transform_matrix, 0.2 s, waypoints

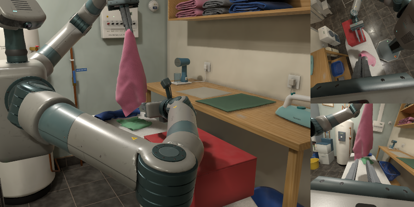R 472 -105 1097, 7 98 -18, 100 -8 0, 30. L 486 94 1362, 1 -43 -90, -97 21 -11, 2. Base. Camera 37 -1008 1369, 44 86 -25, 89 -46 -2
right matrix: 0.015 0.997 0.074 0.472 0.177 -0.075 0.981 -0.105 0.984 -0.001 -0.177 1.097; gripper: 0.030
left matrix: -0.238 -0.971 0.012 0.486 -0.877 0.209 -0.432 0.094 0.417 -0.113 -0.902 1.362; gripper: 0.002
base: 0.000 0.000 0.000

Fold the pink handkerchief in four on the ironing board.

right matrix: 0.012 0.998 0.065 0.476 0.177 -0.066 0.982 -0.102 0.984 0.000 -0.178 1.096
left matrix: -0.436 -0.900 -0.012 0.484 -0.806 0.396 -0.440 0.094 0.401 -0.183 -0.898 1.361; gripper: 0.000
